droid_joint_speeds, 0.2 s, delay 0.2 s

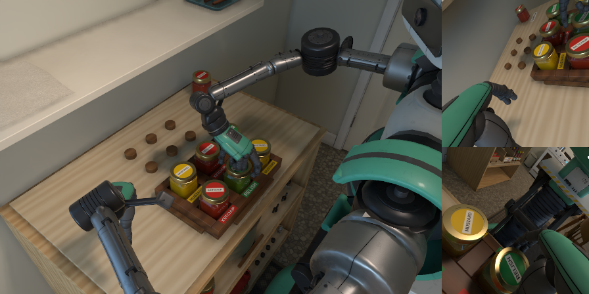R joints 90 6 -104 68 118 -100 -132, 400 5 122, -1 0 -100, -97 -22 1, 84, tips 15 -3 125, 23 97 125, 6 96 125, -10 40 66, -22 39 60. L joints 89 86 -92 107 106 -49 -33, 464 339 189, 1 0 -100, -71 71 0, 90, tips 15 6 124, 23 -99 125, 6 -99 126, -10 -40 66, -22 -39 60. Torso joints 275. Base. Camera 76 574 812, 41 -60 -69, -80 -59 4

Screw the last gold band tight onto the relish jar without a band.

[-0.01, 0.00, 0.00, -0.01, -0.01, 0.01, 0.00, 0.22, 0.000, 0.035, 0.000, 0.005, -0.043, 0.000, 0.000, -0.039, 0.000, 0.000, 0.000, 0.000, 0.000, 0.000, 0.000, 0.00, 0.00, 0.00, 0.00, 0.00, 0.00, 0.00, 0.05, 0.000, 0.000, 0.000, 0.000, 0.000, 0.000, 0.000, 0.000, 0.000, 0.000, 0.000, 0.000, 0.000, 0.000, 0.000, 0.000, 0.000, 0.000, 0.00]
